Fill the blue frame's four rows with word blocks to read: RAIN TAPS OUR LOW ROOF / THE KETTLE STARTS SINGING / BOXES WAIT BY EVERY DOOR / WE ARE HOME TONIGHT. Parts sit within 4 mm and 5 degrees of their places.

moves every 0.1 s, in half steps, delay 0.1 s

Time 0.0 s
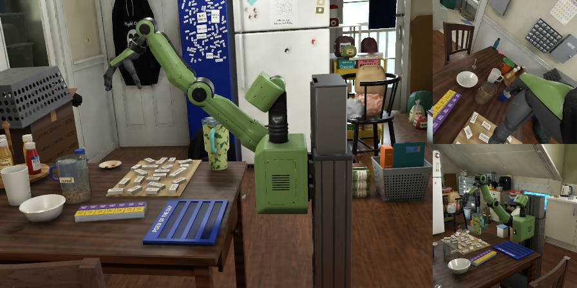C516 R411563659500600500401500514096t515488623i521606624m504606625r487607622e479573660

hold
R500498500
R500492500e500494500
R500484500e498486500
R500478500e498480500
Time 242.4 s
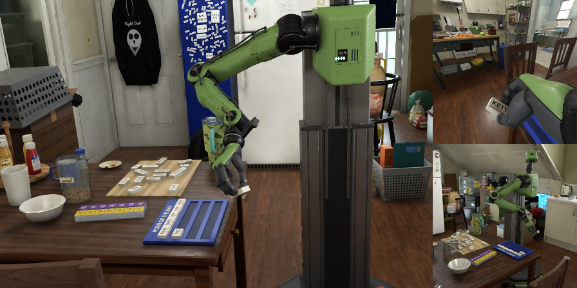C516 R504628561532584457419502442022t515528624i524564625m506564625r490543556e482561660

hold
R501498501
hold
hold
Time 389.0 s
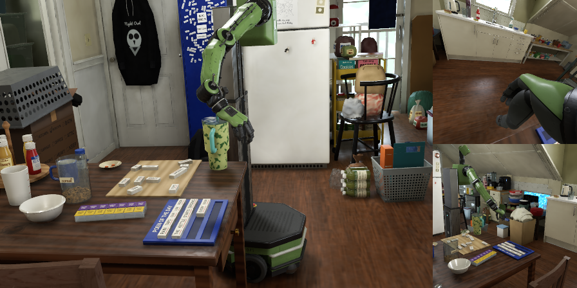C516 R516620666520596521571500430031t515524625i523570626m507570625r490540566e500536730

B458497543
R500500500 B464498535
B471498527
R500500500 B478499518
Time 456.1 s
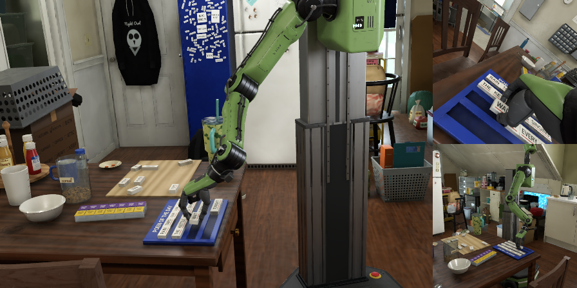C516 R471654577490599503401490508022t516529625i523566625m506565625r489543555e514568635

R501510502499500498500
R501518502498502496500
R501520502
R500516500499502498500
R500512500499500498500
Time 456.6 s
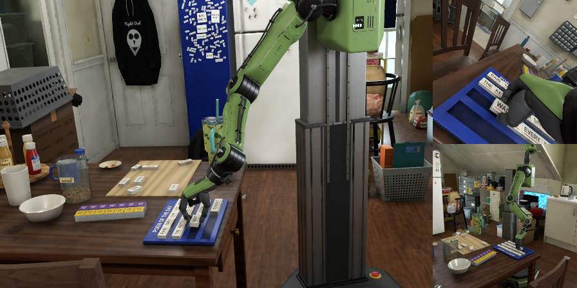C516 R471657578492600503401492508022t516529625i523566625m506565625r489543555e515569634

hold
R500502500500500500500t499512496
hold
R503502501
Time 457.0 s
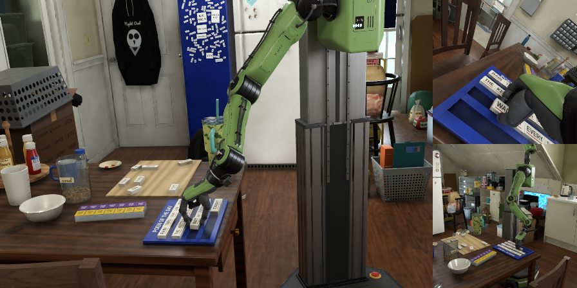C516 R471658577493600502401493509022t516529625i523566625m506565625r489543555e516570633

hold
R504502503
R502502504500500500500
R502502504
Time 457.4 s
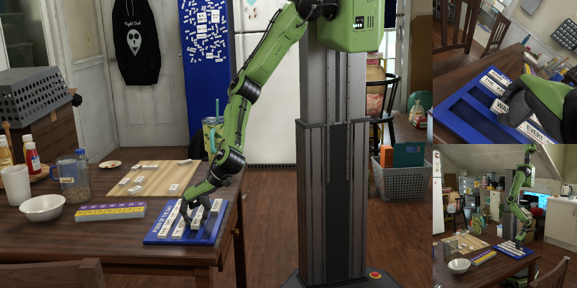C516 R471658578493600502401493509022t515529624i523566625m506565625r489543555e516570634

R503502505
hold
hold
hold
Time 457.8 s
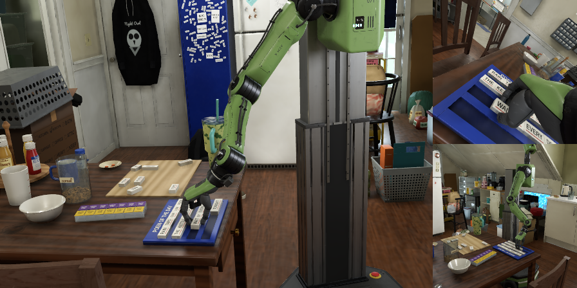C516 R472658578493600502401493509022t516529624i523566625m506565626r489543555e516570634

R499500503t499505499i500497499m500496498
Rt500499500i500499500m500499500
Rt500498500i500501500m500501500
Rt500497500i500503500m500503500
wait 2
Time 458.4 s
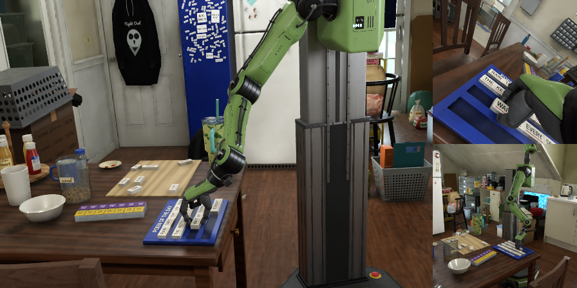C516 R471658578493600502401493509025t516528624i524569625m506567626r489543555e516570634

Rt499497500
Ri500499500
Rt499496501
hold
hold
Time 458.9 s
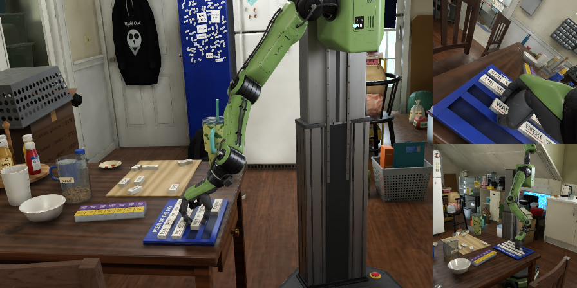C516 R471658578493600502401493509027t516527623i524569625m506568626r489543555e516570634

R500494500
R500488500501500502500t499496501
R500478500500500504500t500498500m500501500r500500501
R500468500498500505500t500501500r500498504
R501456502499500507500t500501500r501497506
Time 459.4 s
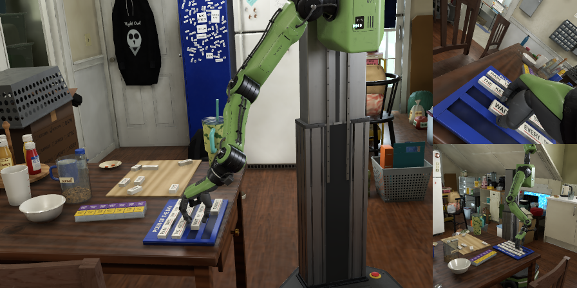C516 R471655578491600502401491509030t515524624i524569625m506569626r489543556e514568636

R506446499500498509500r501497507
R527438491499492507500r500499506
R549432481496484505500r500500504
R572438478495478498500
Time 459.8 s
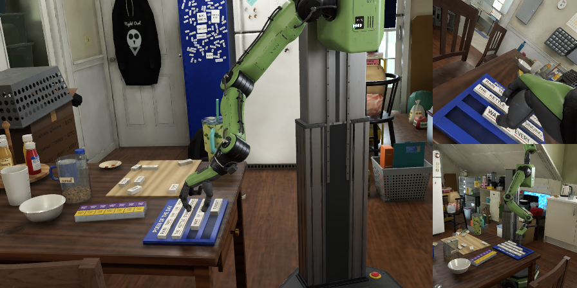C516 R473646578486599501401486507030t515525624i524569625m506569626r490540564e510565640

R586448480495474494500
R595460484494472489500r500500501
R596462489494472488500
R597464495495474487500
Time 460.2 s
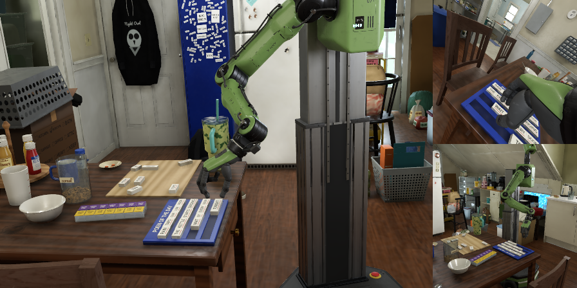C516 R490634574489599495401489490030t515525624i524569625m506569626r490540566e506560646

R598462498495474487500
R598460503494474485500
R597458508494474485500
R594456512494474485500
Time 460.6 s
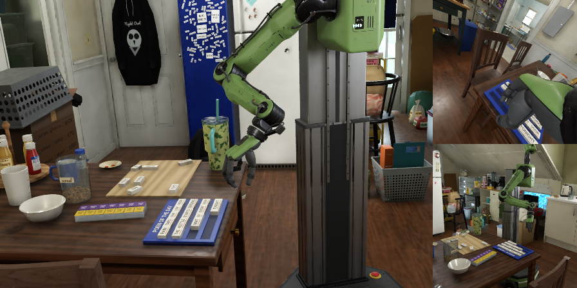C516 R510626573500599490404497472030t515525624i524569625m506569626r490540566e505558651

R593456515494476485500
R591452518494476485500
R585452521493476486500
R571456519494480488500
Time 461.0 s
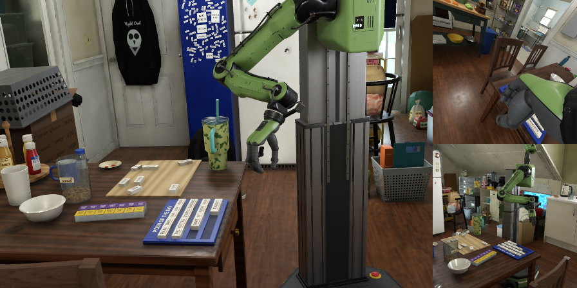C516 R529616576512598487411504455030t515525624i524569625m506569626r490540566e505557655

R554466517494486489500
R530482509497492495500
hold
R503502501
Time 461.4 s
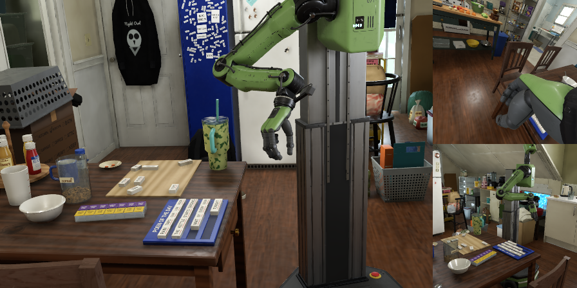C516 R540609579520597485417509446030t515525624i524569625m506569626r490540566e505555658

hold
hold
R500500500500500500500 B499500494
B497500482
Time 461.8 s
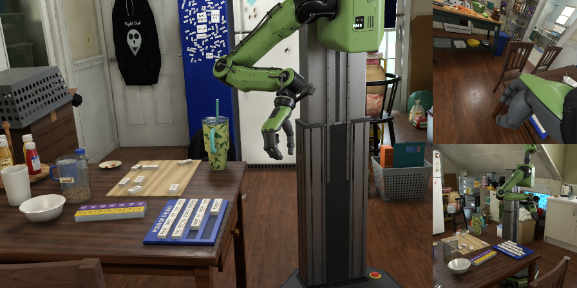C516 R540609579520597485417509445030t515525624i524569625m506569626r490540566e505556659

B495500467
B493500453
R499500505 B491500442
B489501432
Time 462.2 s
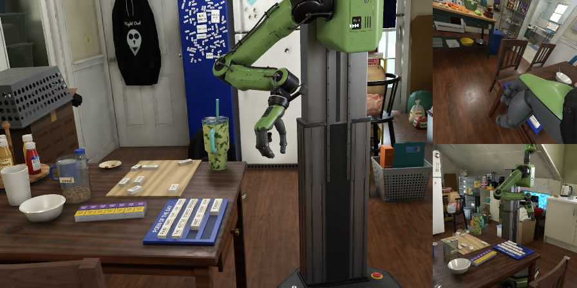C516 R534609586519597484413509452030t515525624i524569625m506569626r490540566e505556668

B488501426
R500498500 B488501422
B488501421
B488501420
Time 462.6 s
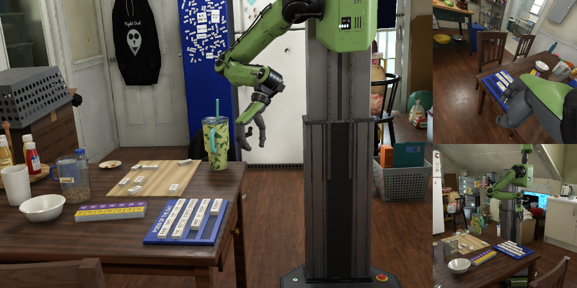C516 R517609611515597480404509474030t515525624i524569625m506569626r490540566e509555701

R500500500 B488501423
B488501429
B490501437
B492501447
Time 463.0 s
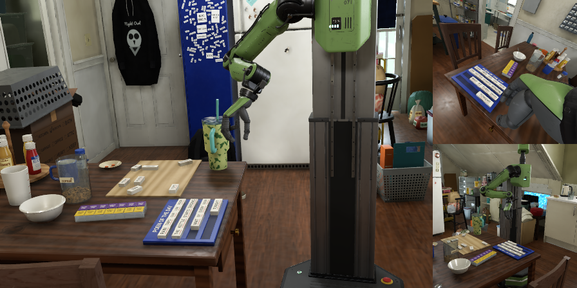C516 R508609634510597477401509492030t515525624i524569625m506569626r490540566e516555720

B494500459
R500500496 B495500472
R500500496 B497500486
B498500498
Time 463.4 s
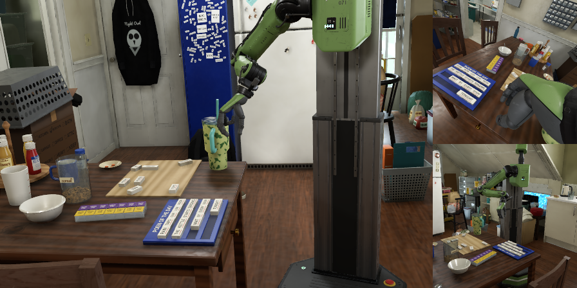C516 R505609650507597476401509505030t515525624i524569625m506569626r490540566e523555734

B495500507
R501500498 B490500514
B485500520
B480500526
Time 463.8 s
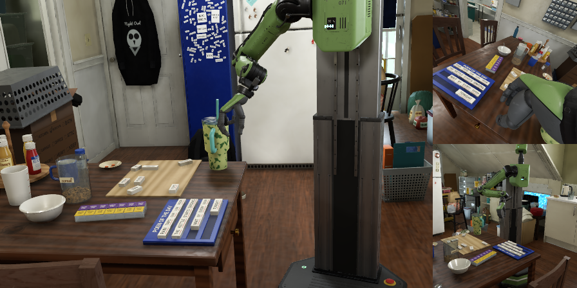C516 R507609650508597476400509503030t515525624i524569625m506569626r490540566e524556735

R502498501 B475499532
B470499538
B466499543
B461498547
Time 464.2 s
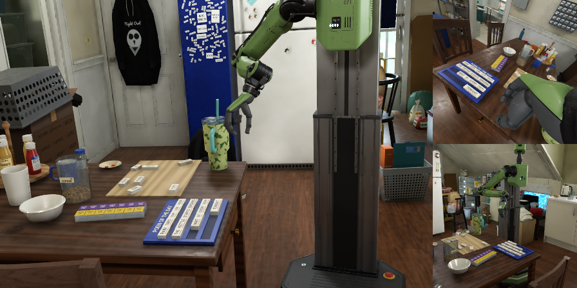C516 R513609650510597477401509495030t515525624i524569625m506569626r490540566e523556736

R502500501 B457498554
B453498559
B449497562
B445497568
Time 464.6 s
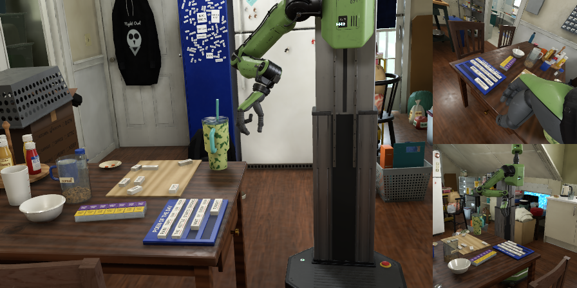C516 R525609652513597479402509481030t515525624i524569625m506569626r490540566e522556739

B442496571
B440496575
R500500500 B437495579
B435495580
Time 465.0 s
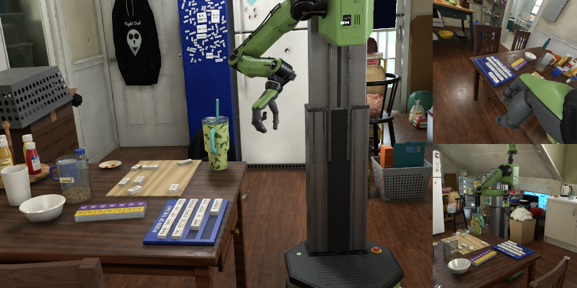C516 R540609657517597482408509462030t515525624i524569625m506569626r490540566e520556742

B432495583
B430494585
B429494588
B428494589
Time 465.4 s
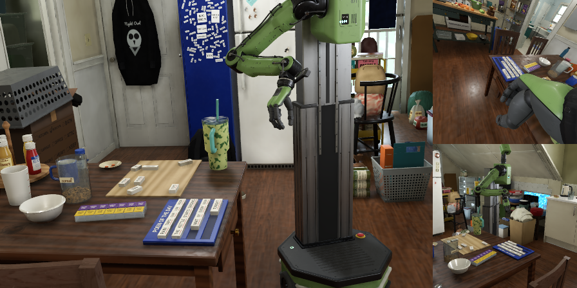C516 R556609667521597486420509441030t515525624i524569625m506569626r490540566e517557745

B427494588
B427493590
R500500500 B426493590
B427493588
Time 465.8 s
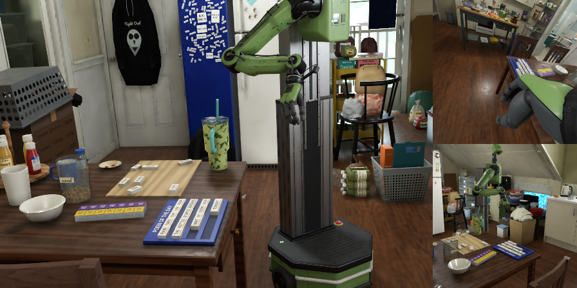C516 R570609682524597492438509422030t515525624i524569625m506569626r490540566e512557747

B427494587
B429494587
B430494585
B432494584
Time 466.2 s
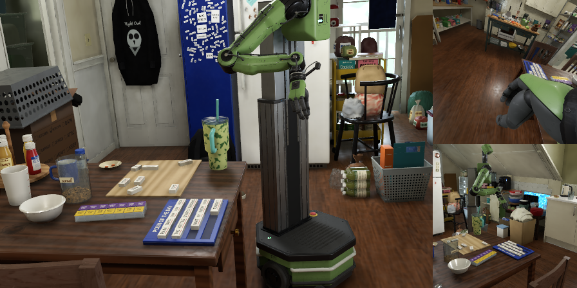C516 R580609700525597498459509409030t515525624i524569625m506569626r490540566e507557748

B434494581
B436494578
B438495574
B441495570
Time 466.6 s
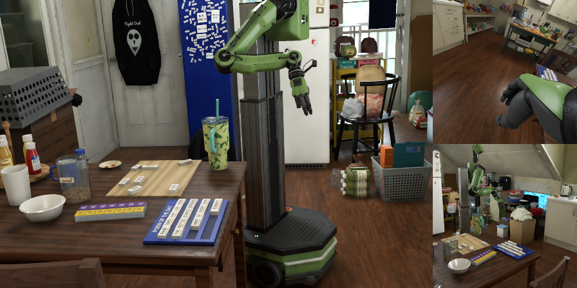C516 R585609718525597504482509402030t515525624i524569625m506569626r490540566e503557748

R498500499 B445495566
B448496562
B452496555
B456497550
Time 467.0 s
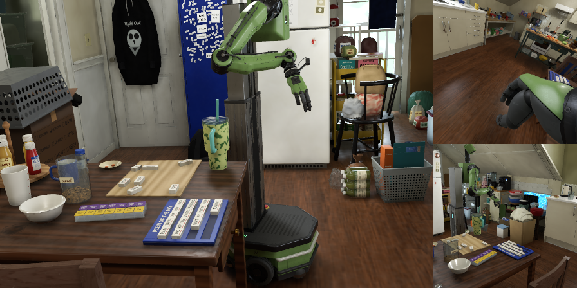C516 R585609734523597509503509400030t515525624i524569625m506569626r490540566e499556746

B460497545
B464498538
B469498533
B473499527
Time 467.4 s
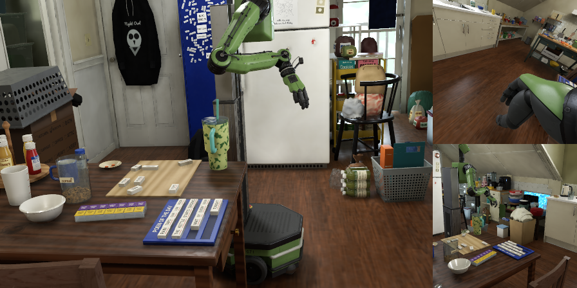C516 R583609747521597513519509402030t515525624i524569625m506569626r490540566e496556745

R501500498 B478499521
B483499515
R499500499 B488499511
B493499507
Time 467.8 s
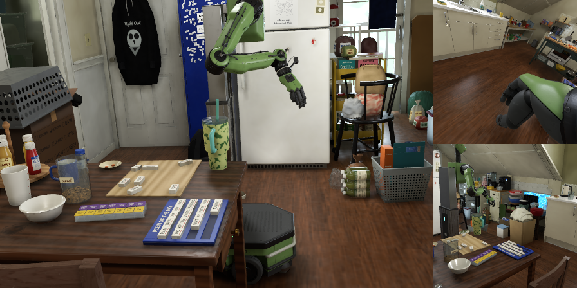C516 R581609752521597514525509404030t515525624i524569625m506569626r490540566e495556744

hold
hold
hold
hold
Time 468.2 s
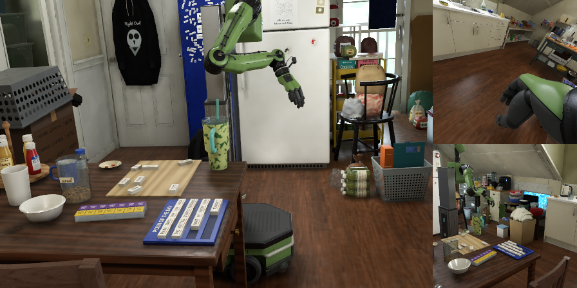C516 R580609752521597514526509404030t515525624i524569625m506569626r490540566e494556744

hold
hold
hold
hold
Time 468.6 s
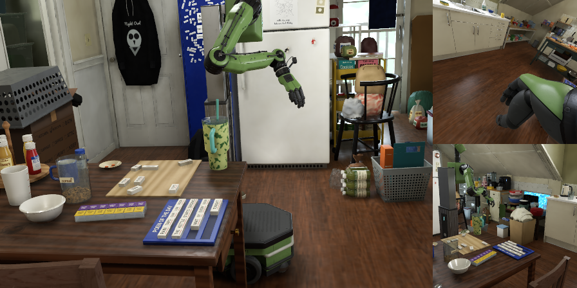C516 R580609753520597514526509404030t515525624i524569625m506569626r490540566e494556744

hold
hold
B499500500
B493500498
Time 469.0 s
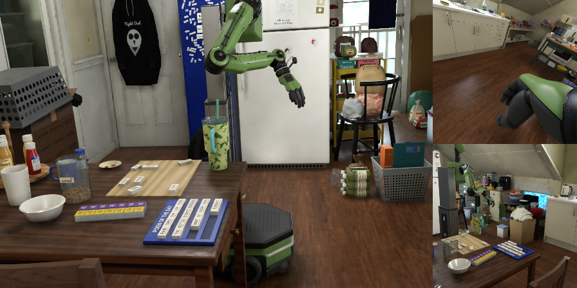C516 R581609753520597514526509404030t515525624i524569625m506569626r490540566e494556744

B484500494
B473500487
B463501479
B453502474
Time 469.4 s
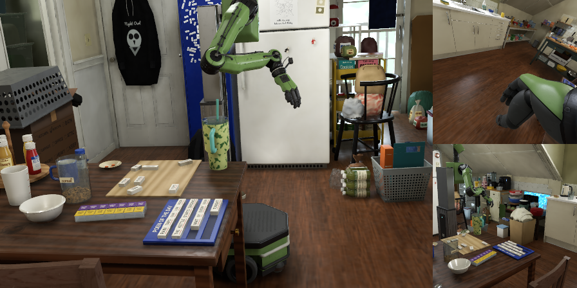C516 R574609753520597514526509404030t515525624i524569625m506569626r490540566e489556744

B445502472
B439503472
B434503471
B430504471
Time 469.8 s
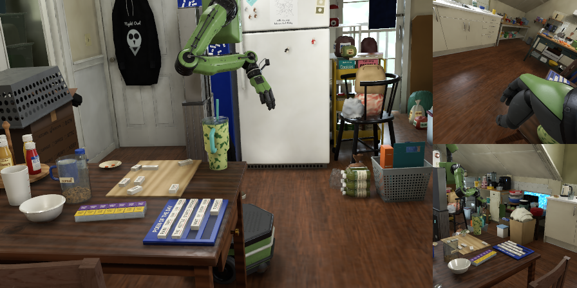C516 R545609753521597513520509402030t515525624i524569625m506569626r490540566e462556749

R497498500 B428504472
B427504473
B429503476
B431503478
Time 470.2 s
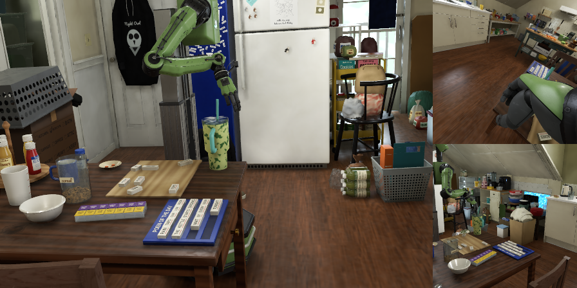C516 R503609757523597511511509401030t515525624i524569625m506569626r490540566e417555761

B437503480
B442503482
B450502486
R504502500 B459502490
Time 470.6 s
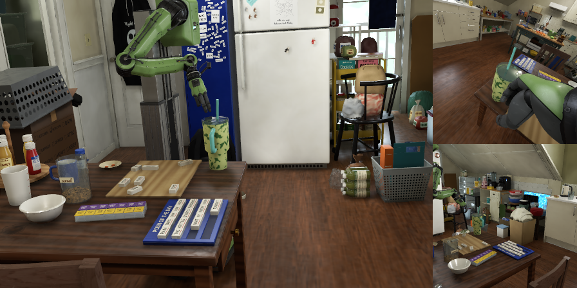C516 R477609761523597510506509401030t515525624i524569625m506569626r490540566e394555769

B469502493
B479502495
B489501499
hold
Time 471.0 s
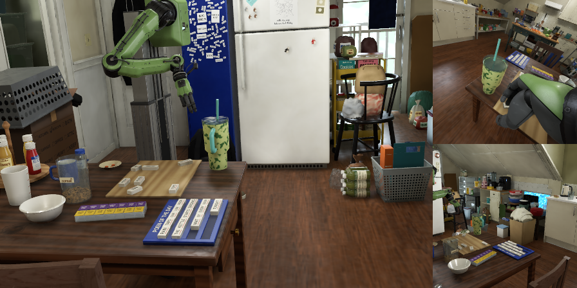C516 R463609764523597509503509400030t515525624i524569625m506569626r490540566e378556775

hold
hold
hold
hold
